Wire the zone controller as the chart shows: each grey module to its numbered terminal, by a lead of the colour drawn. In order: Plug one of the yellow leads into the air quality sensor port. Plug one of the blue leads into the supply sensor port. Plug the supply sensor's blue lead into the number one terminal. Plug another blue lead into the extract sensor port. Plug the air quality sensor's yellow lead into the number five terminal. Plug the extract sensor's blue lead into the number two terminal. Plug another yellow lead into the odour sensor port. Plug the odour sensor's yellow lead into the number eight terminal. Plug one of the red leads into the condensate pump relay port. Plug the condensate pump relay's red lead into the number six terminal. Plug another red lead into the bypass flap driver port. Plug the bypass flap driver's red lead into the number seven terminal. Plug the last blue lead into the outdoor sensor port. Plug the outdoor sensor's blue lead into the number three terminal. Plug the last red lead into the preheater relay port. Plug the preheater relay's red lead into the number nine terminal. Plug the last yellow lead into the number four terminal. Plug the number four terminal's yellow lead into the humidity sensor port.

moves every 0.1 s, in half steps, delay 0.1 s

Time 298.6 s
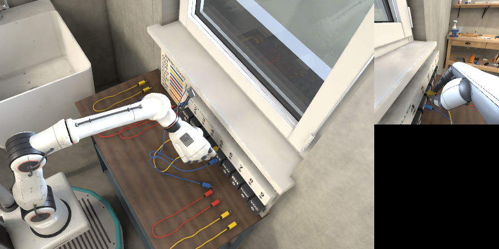C556 R539758400547584528551499414000t522554677i522585679m509564589r485561579l469559572e394714366

hold
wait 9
R501498502
R504498505
R504498505
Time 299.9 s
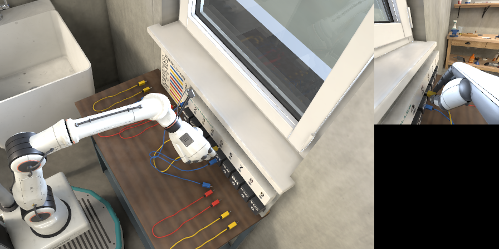C556 R539758401547584528551500414000t522554677i522585679m509564589r485561579l469559572e395715366

R503500503
R503500501
R503498503
R503498503i502486495
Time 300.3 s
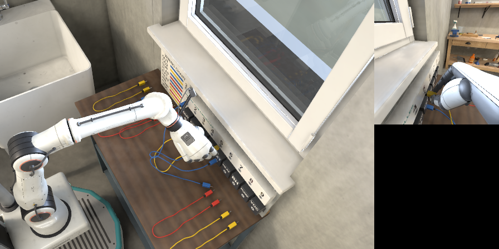C556 R540758401547584528551500414000t522554677i522585679m509564589r485561579l469559572e396715366

R504500505t502514495i502483494
R506500504t503517494i503482493
R506498504t503519493i503480493
Rt503522492i504478492
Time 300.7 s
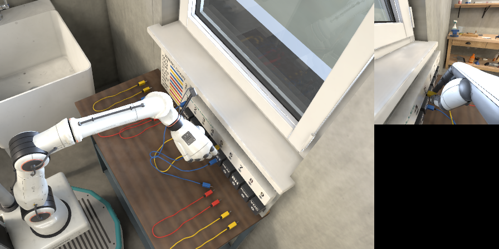C556 R541758402547584528551500414000t522554677i522584678m509564589r485561579l469559572e397715367

Rt503524492i504476492
hold
Ri504476491
hold
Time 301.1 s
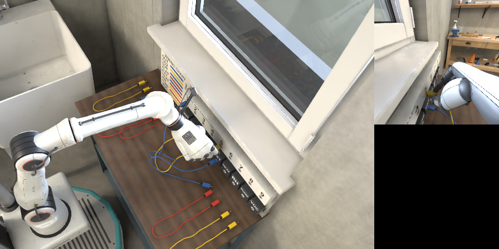C556 R541757402547584528551500414000t522554677i522584679m509564588r485561579l469559572e397715367

hold
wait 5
R500500500t504522492i504478492
R499500498t503515495i503484495
Rt501505499i501495499
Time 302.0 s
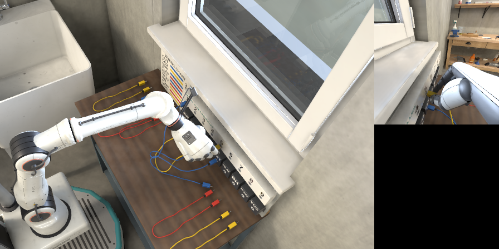C556 R541758402547584528551500414000t522554677i523584678m509564588r485561579l469559572e397715367

Rt499500500i499500500l500500501
Rt499499500i499501500l500500501
Rt500499499i500502499l501500500
Rt501498499i500502499l501500500
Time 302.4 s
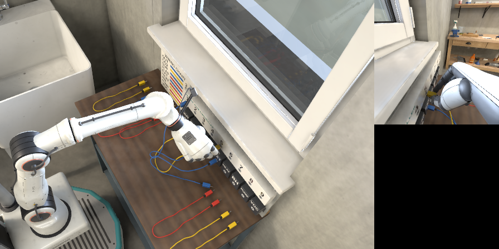C556 R541758402547584528551500414002t521552677i522586679m509564589r485561579l468559572e397715367

Rt500493500i499505500m500499502r500499502l501499501
R497498499t500491500i499505500m500500503l500500504
Rt500494500i500502500m500498510r500497508l500499505
Rt500499500i500498500m500499506r500498505l501497508
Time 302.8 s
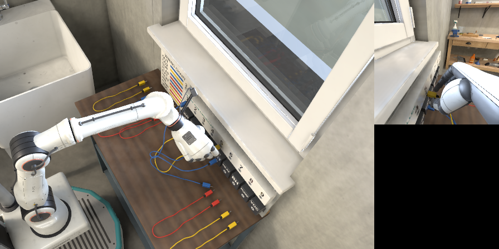C556 R541758402547584528551500414012t521543677i522592678m509563593r486559583l468559576e397715367

R497500499m500499510r501496506
R493504492504498494500m500500507r500498505l501500503
R486508486508498488500m499500507l501500502
R482508481510498486500r500500503l501500502
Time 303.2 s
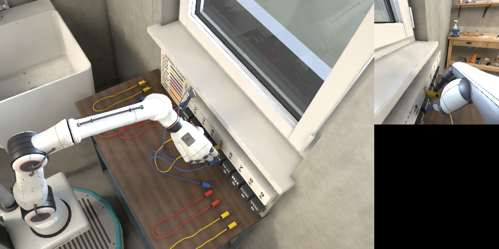C556 R540759401550581531552500415010t521544677i522589678m509561604r486556590l469556582e393714365

R483508483510498486500r500501502
R489506489r500501502l501499502
Rr500501502
hold
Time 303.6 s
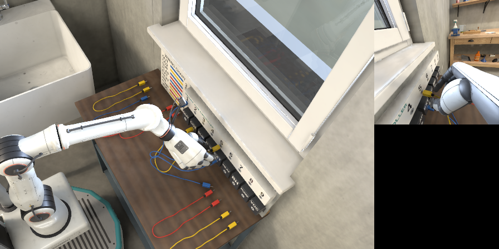C556 R538760399555576534553500415010t521544677i522589678m509561605r486557593l470555585e387713362

Rt500504500i501496500
Rt500507500i501494500
Ri501494500
Rt500506500i501494500
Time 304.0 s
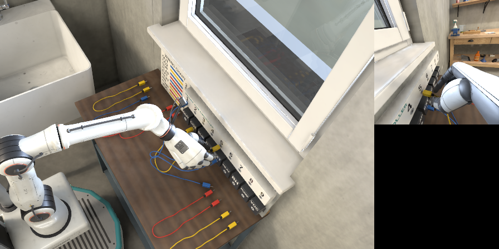C556 R538760399555576534553500415001t522550677i523584679m508562605r486557594l470555585e387713362

Rt500506500i501494500
Rt500506500i500494500
Rt500502499i500494499
Rt500506498i500494498r500500499l500500499
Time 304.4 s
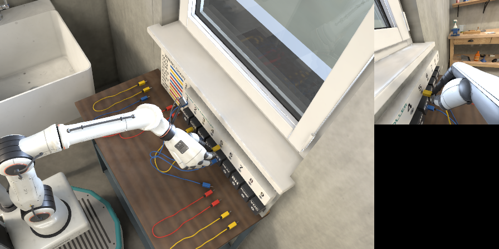C556 R538760399555576534553500415000t521554678i523579679m508561605r486557594l470555585e387713362

Rt501511497i502490497m501500497r500501497l500501497
Rt501514496i502488496m501500495r500500496l501500496
R500498500r500500496l501501496
R504496505m500500495r500500496l501501496
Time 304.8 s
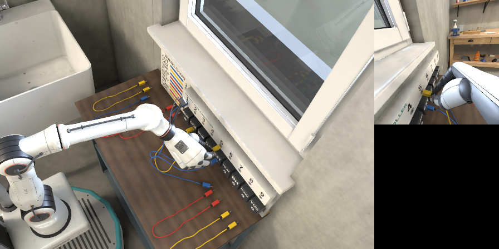C556 R538760399555576534553500415000t521555677i523578679m509562600r486557589l470556580e387713362

R509494512m500500496r500500496l501501496
R512496515t502514496i502487496m500500496r500501496l500501497
R514498514i502486495m500500496r499501496l500501497
R512498515m500500496r499501496l500501497
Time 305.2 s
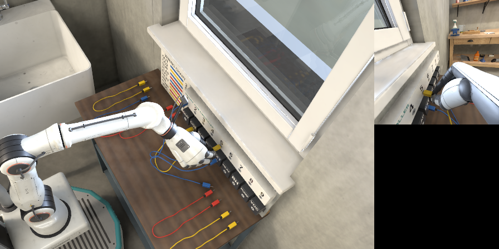C556 R539759400555576534552500415000t520556677i523579679m509562595r486558584l470557576e389713363

R505498509m500500496r499501496l500501497
R500498500m500501496l500501497
R497498493r500502498l500501498
R495496493m500502498
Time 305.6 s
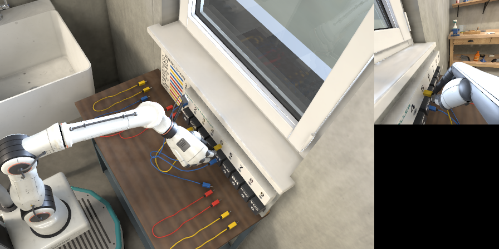C556 R539759400555576534553500415000t521556677i523578679m509563590r486559580l469559572e389713363

hold
Rr499502499
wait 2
Rt501511496i502488496m500499501r500500501l500500501
Rt501503498i501496498m500501504r501497504l501499502
Rt501494499i500505499m500496509r500499507l501498506
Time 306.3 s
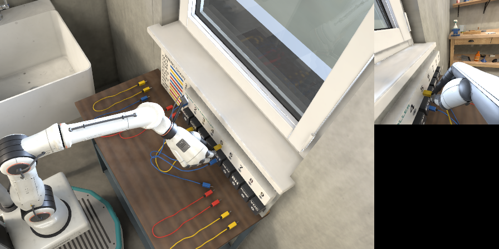C556 R539759400555576534553500415000t521556677i523578679m509564590r486561580l468559573e389713363

Rt500491500i499508500m499499508r500498508l501497510
Rt500491500i499508500
Rt500495500m500500503r500500503l501499505
Rt500499500i499502500m500500503r500500503
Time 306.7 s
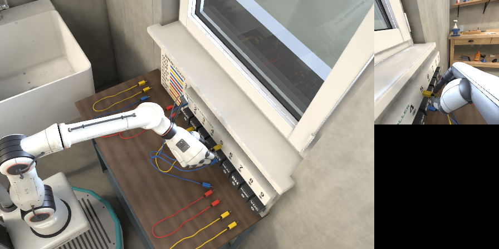C556 R539759400555576534553500415007t521546677i522586678m509563599r486558589l469556583e388713363

Rm500500503r500500503l501500502
Rm500500503r500500503
Ri500499500m500500503r500499502
hold
hold
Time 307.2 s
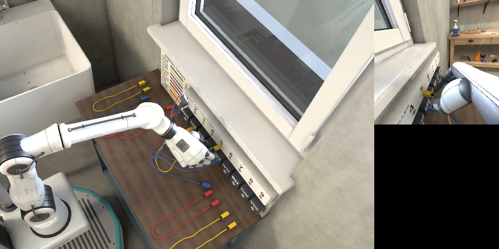C556 R539759400555576534553500415007t521546677i522586678m509562605r486557593l470556585e388713363

R488482490t500497500i500504500
R473464478t500499500i500502500
R464460467500504500500t500499500m500499501
R462470456500512500500t500503500i500497500
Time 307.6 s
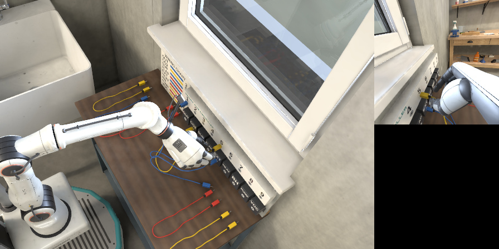C556 R534753396556576534552500415009t521545677i522588678m509562605r486557593l470556585e383713360

R462484446500522500500t500505500i500495500
R462496439500528500500t500505500i500495500
R474516452500528500500t500505500i501495500
R487534471499526503500t500504500i501495500
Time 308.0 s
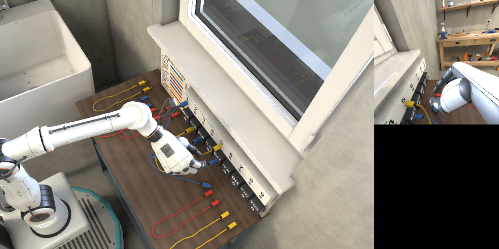C556 R527752384561575524536500407000t521550677i523582678m509562606r486557593l470556585e377712358

R501552491499524503500t500504500i501494500
R507562502498522501500t500505500i500494500
R508566505498522501500t500505500i500494500
R508566505501522502500t500505500
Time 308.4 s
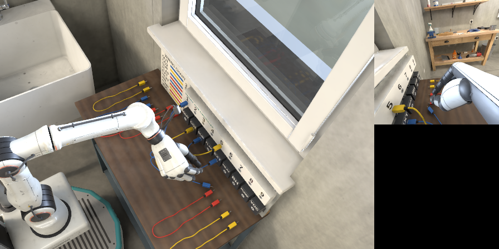C556 R528765383564576513520500402000t522556677i523576679m509562606r486557593l470556585e384713361

R510564505501522502500t500502499i501496499m500500499l500500499
R510562505500522500500t500507498i501493498m500500497r500500498l500500498
R509562507500522500500t500505498i501495498m500500496r500501497l500500496
R509562507500522500500m500500496r500500496
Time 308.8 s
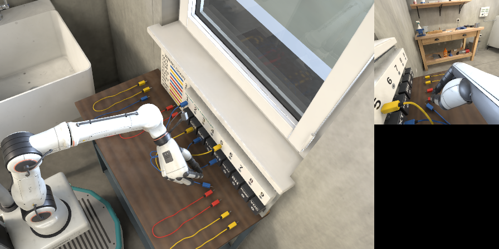C556 R530779383565576503503501400000t521557677i523574679m509562603r486557591l470556583e394715367

R510562505500522500500m500500496r500501496l501501497
R508558505500518500500m500500496r500501497l501501497
R505534502500510500500t500504499r500501497
Rm500500498
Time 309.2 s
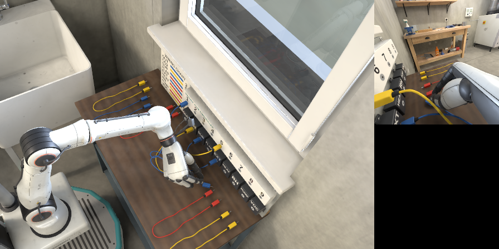C556 R532790384565576494490501401000t521557676i524575678m509562598r486558587l470557579e404718373

Ri501496499l500500499
hold
Rt500503499
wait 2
R512518498500504500500
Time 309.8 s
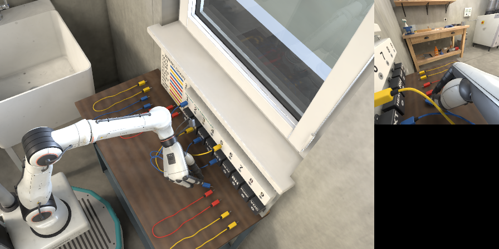C556 R532790384565576494490501401000t521557676i524575679m509562597r486558586l470557578e404718372

R525536497500508500500i500497499
R523538498t500498499i500502500m500500502r500500502l501500502
R511524500t500489500i498515502m500500505r500500503l500500502
R503510501t500483500i498520501m500500508r499501505l500499502
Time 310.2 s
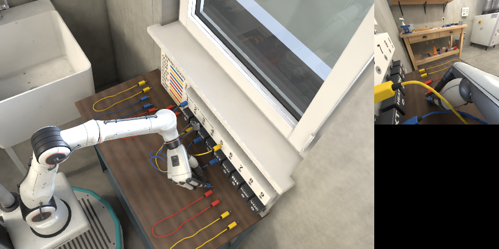C556 R536797384564576491486501401000t521556676i524576679m509562598r486558587l470557579e410720375

R501502502i498515499r499500503l500500502
R499498503i499505498r500500503l500500502
R499498503l500500502
R499498503r500499502l500500502
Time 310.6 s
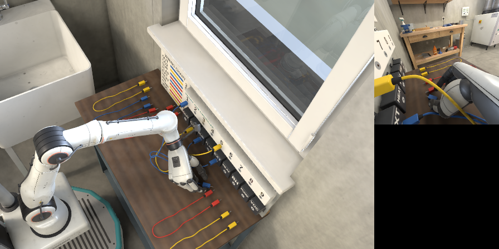C556 R537798384564576492486501401015t521540676i522593678m509562606r486558592l469556582e410721376

R499502503l501500502
R501510502t500501501i500499500r500499501
R501516502l501499501
R500520500
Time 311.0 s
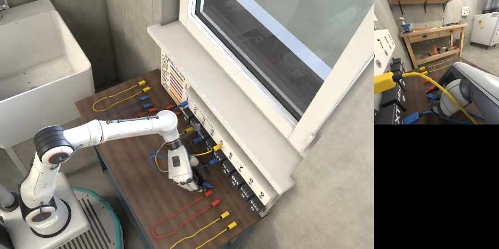C556 R537800385564576492486501401015t521541677i522592678m509562606r486557594l470556584e411721376

R499520498
R499514498
R499510498499500503500t499504500i500498500
Rt499506499i500496500
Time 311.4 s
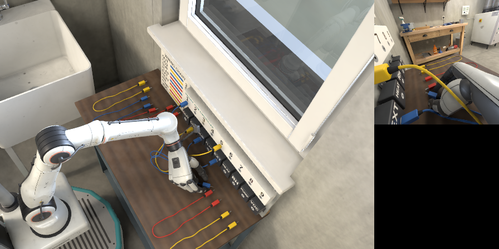C556 R537802385565576492487501401014t523541677i522591678m509562606r486557594l470555584e412721377

Rt498506499
Rt498506500i500495500
Ri500495500
Rt498504500i500494500
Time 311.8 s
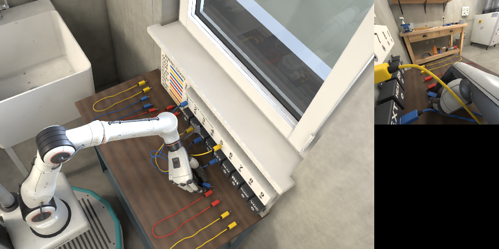C556 R537802385564576491486500401006t523548677i522589679m509562606r486557594l470555584e412722377

Rt498506499i500493499
Rt498506499i500493499
Ri500493499
Rt499508497i501490497m500500499r500500499l500500499
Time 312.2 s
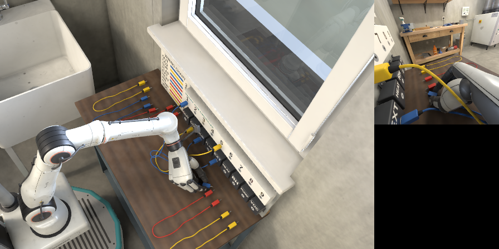C556 R537802385564576491486500401001t523551677i522585679m509562606r486557594l470555584e412722377

Rt500517494i503482494m500500495r500500496l501500496
Rt500524491i504475490
Ri504476491m500500495r500500496l501501496
Rm500500495r500500496l501501496
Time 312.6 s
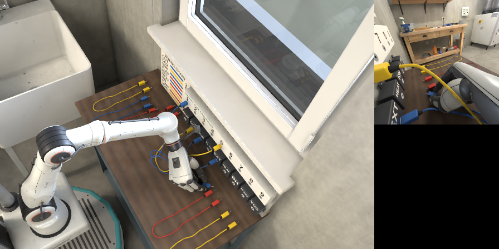C556 R537802385564576491486500401000t523553676i523583678m509562601r486557590l470556581e412722377

Rr500500496
Rt500523492m500500496r500501496l500501497
Rm500500496r500501496l500501497
R499506498501498502500
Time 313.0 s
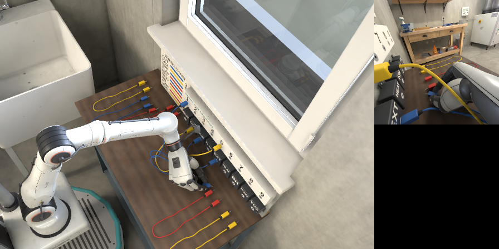C556 R537802385564576491486500401000t523553676i523583678m509562595r486557585l470557576e412722377

R500490494501484502500m500500496r499501497l500501497
R498472490500470500500
R495456487502464499500m500501497r499502498l500501498
R494452485500464500500
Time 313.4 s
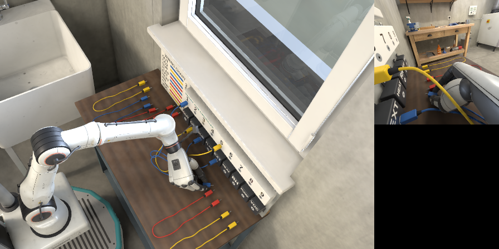C556 R537799384565576501501500400000t522553676i523583679m509562591r486558581l469558573e404717371

R493448488500464500500
R493444488500466500500m500501499r500502499l500501500
R492436490502472499500
R491430493502478499500
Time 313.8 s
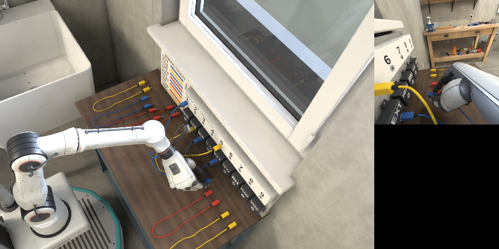C556 R536787383562577517526500404000t522553676i523583679m509564589r486560580l469560572e391714363

R488420496499486498500
R486414497500492500500t502519493i503479492r500501499
R485410499500494500500t501513496i502485495m500500499
R485406499500494500500t500511497i501487496
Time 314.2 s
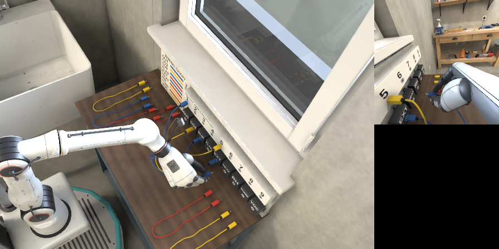C556 R533767382560576524537500407000t522553676i523583679m509564589r486561579l469560572e382713360

R483412506500494500500t500510497i501488496
R480422516500494500500t501513496i502486496
R474446540500494500500t502516495i503484495m500500501
R466472564500494500500t502518494i503481493
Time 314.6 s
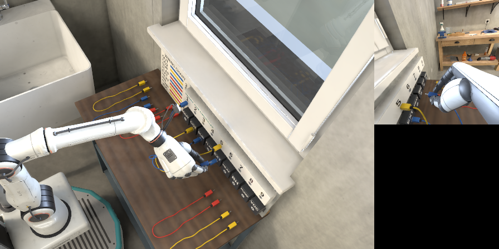C556 R529752385559576526540500408000t522552677i523583679m510564588r486562579l469560572e379712358

R463492578500494500500t502520493i503479492
R461498585502494499500t502522492i503477491
R460500588502494499500t502524492i504477491
R460500588500494500500
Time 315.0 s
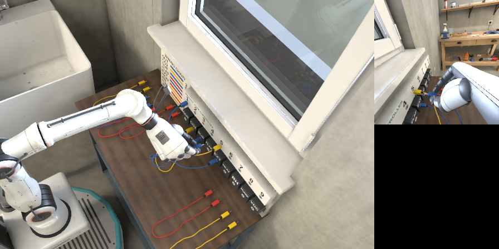C556 R521750403559576528544500410000t522552676i522582678m510564589r486562579l469560572e379712359

R461502589500492500500t502523492
R461502589503492501500
R463508584503492501500
R468516578501492502500
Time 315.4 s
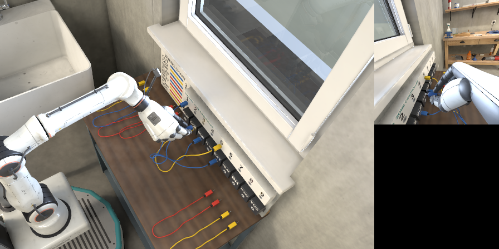C556 R513750422557576531547500412000t521553677i522583678m510564589r486561579l469560572e381713361

R480534561
R493548545503494501500
R514534531502496499500
R524512523
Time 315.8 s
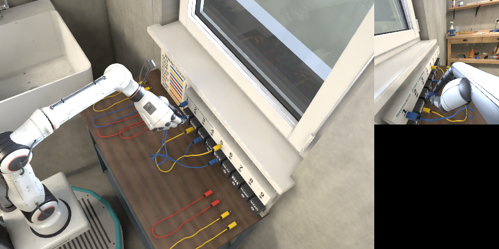C556 R510757435556576533551500414000t521553676i522583678m510564589r486561579l469560572e385713366

R517500511t502520493i504479492
Rt501517494i503482494
R499498498t501516495i502483495m500500499
Rt501511497i501488497
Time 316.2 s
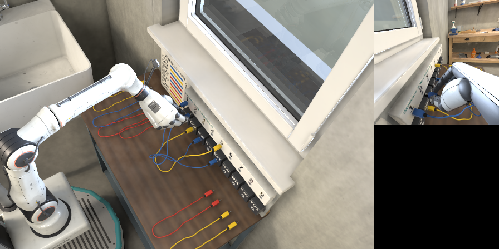C556 R513758437556576533551500414000t521553676i523583679m510564589r486561579l469560572e386713367

Ri502488496
hold
hold
hold
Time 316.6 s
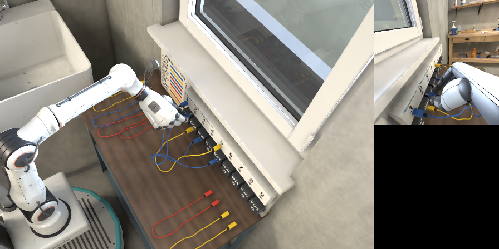C556 R513758437556576533551500414000t521552677i523583679m510564588r486561579l469560572e386713367

R503498501500502500500
R506496504500506500500
R508498505500508500500
R508498505500508500500
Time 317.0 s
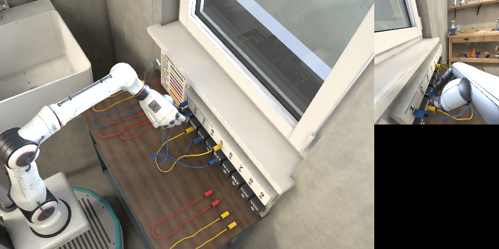C556 R514758438557576531548500413000t521552677i523583679m510564588r486561579l469560572e389714370

R505498502500506500500
hold
hold
hold
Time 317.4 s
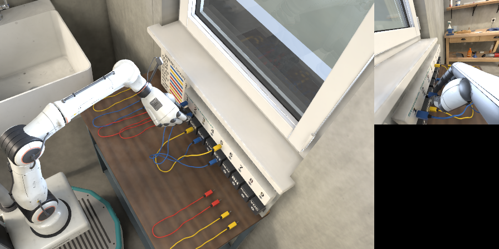C556 R515758439558576529545500411000t521552677i523583679m510564588r486561579l469560572e390714371

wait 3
R502498499
R504498500
R505498502
R505498502
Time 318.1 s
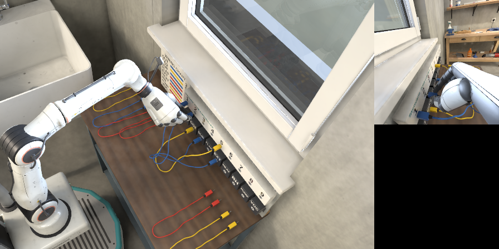C556 R516758439558576529545500411000t521552677i523583679m510564588r486561579l469560572e391715372

hold
R503500501
R505500502
R505500502t503513496i502487496m500500501
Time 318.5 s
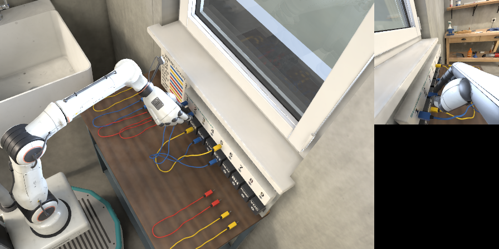C556 R516758439558576529545500411000t520552677i523583679m510564588r486561579l469560572e391715373

R505498502t503515495i502485495
R506498504t504517494i503483494
R505500502t504519493i503480493
Rt504521493i504478492
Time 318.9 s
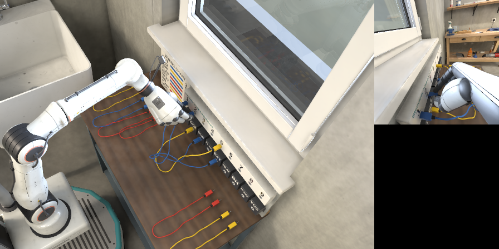C556 R517758440558576529545500411000t520553676i522583679m510564589r486561579l469560572e392715373

Rt504523492i504476491
hold
hold
Rt504520494i503479493
R499500498t503514496i502485495
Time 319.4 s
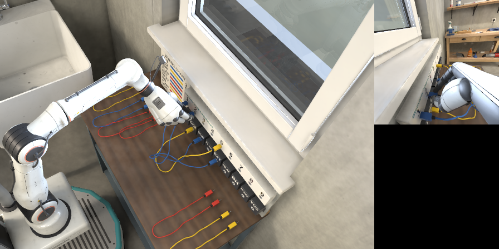C556 R517758440558576529545500411000t520553676i522583679m510564589r486561579l469560572e392715373

Rt501505499i501495499
Rt500499500i501500500
R499498498i500501500
Rt500498499i499501499
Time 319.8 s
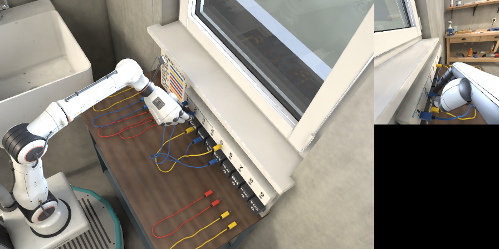C556 R517758440558576529546500411002t520551677i523585679m510564589r486561579l469560572e392715373

Rt500498499i499502499
Rt501494500i500505500m500499502r500499502l500499502
Ri500504500m499501505r500500505l500500504
Ri500502500m499500507r500499506l501498505
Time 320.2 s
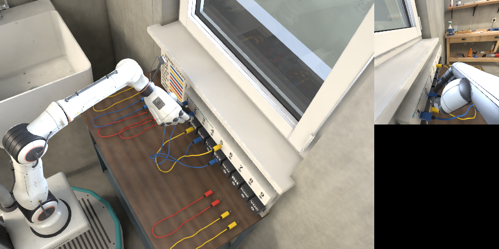C556 R517758440558576529545500411008t520547676i522589679m510564591r486561581l468559573e392715373

Rm500496508r500495506l502497508
R497500497i500499500m500498509r500496506l501497506
R492502490500496500500m500500507r500499506l500500502
R485506484500490500500m499501505r500501505l500500502
